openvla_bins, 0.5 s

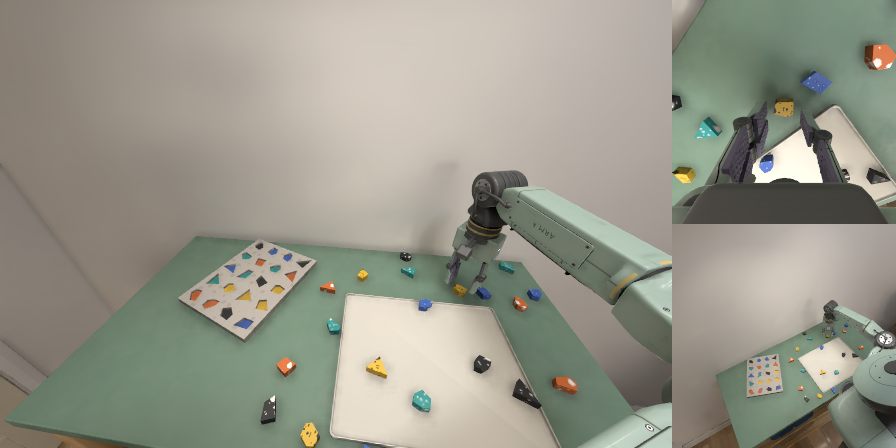R 313 139 606, 0 84 54, 65 41 -64, 43. Base. Camera 492, 0 -84 -54

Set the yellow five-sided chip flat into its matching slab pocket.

127 142 137 130 128 128 41 128 128 128
